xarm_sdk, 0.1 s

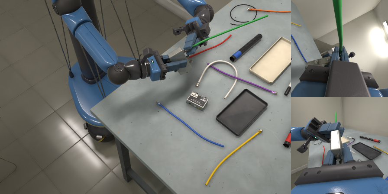R 558 -124 174, 56 82 -7, 83 -56 4, 24. L 573 -104 225, 30 -94 14, -59 -7 80, 10. Base. Camera 876 -720 932, -35 44 -83, 79 61 -1
right.set_servo_cartesian([557.7, -124.1, 174.4, 149.3, -85.2, 86.5])
right.set_gripper_position(217)
left.set_servo_cartesian([572.9, -104.1, 225.2, 80.1, -35.4, 23.6])
left.set_gripper_position(94)
base.move(0.0, 0.0, 0.0)

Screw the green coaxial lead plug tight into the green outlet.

right.set_servo_cartesian([557.2, -124.0, 175.2, 147.1, -85.3, 88.8])
right.set_gripper_position(8)
left.set_servo_cartesian([572.8, -104.1, 225.0, 80.0, -35.2, 23.5])
left.set_gripper_position(193)
base.move(0.0, 0.2, 0.0)
